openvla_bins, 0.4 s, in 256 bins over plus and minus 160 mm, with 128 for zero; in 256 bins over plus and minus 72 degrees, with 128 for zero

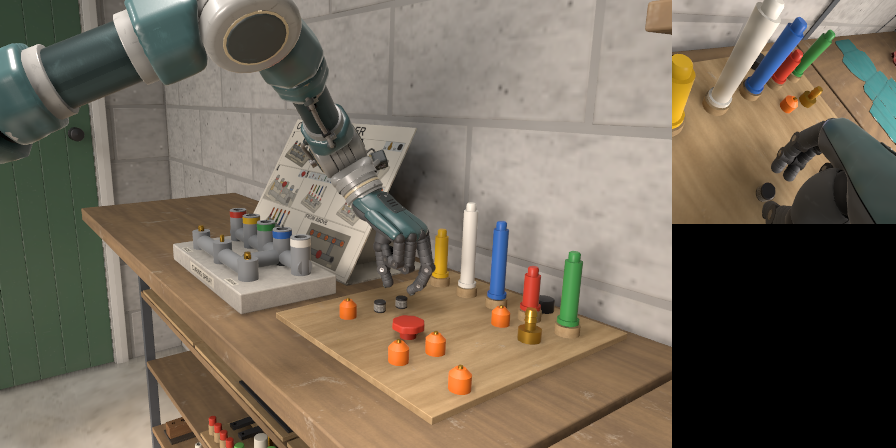R 98 86 829, 0 97 23, 84 12 -53, 27, tips 15 26 125, 24 68 126, 7 68 126, -10 40 66, -21 39 60. Base. Camera 322, 0 -97 -23

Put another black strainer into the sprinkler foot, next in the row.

128 142 132 129 128 128 71 128 128 128 128 128 128 128 128 128 128 128 128 128 128 128 128 128 128
